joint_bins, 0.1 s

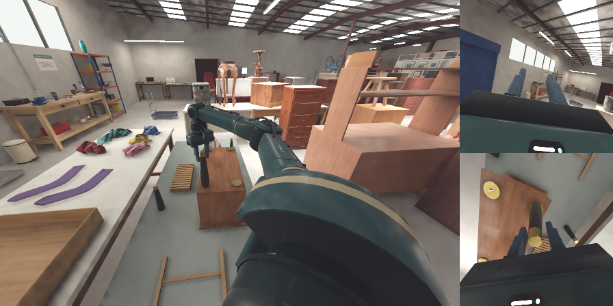R joints 89 65 -82 61 86 -96 -166, 492 -549 425, -1 0 -100, 33 94 -1, 38. L joints 77 68 -56 128 -9 -50 85, 521 260 784, 89 -9 46, -10 -100 0, 42. Torso joints 486. Base. Head -60 29. Camera 75 -79 781, 44 -76 -48, -87 -50 0

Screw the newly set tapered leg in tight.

128 128 128 128 128 128 128 1 128 128 128 128 128 128 128 97 128 128 128 128 128 128
